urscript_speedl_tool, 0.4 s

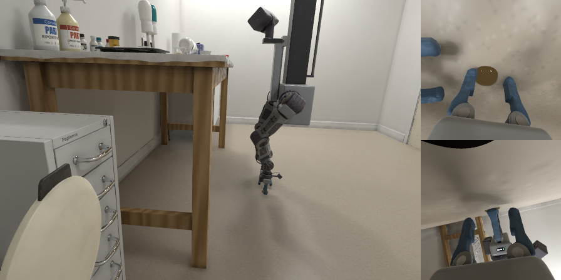R 391 739 1555, -15 55 -83, 98 0 -18, 60. L 377 751 1474, 0 100 0, -17 0 -99, 47. Base. Camera 765, 1 28 96, 100 -3 0

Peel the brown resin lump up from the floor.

speedl(in_tool([0.000, 0.000, 0.000, 0.00, 0.00, 0.00]), a=5) # right
rq_move(44) # right
speedl(in_tool([0.000, -0.005, -0.014, 0.00, 0.00, -0.01]), a=5) # left
rq_move(156) # left
set_base([0.000, 0.000, 0.000])
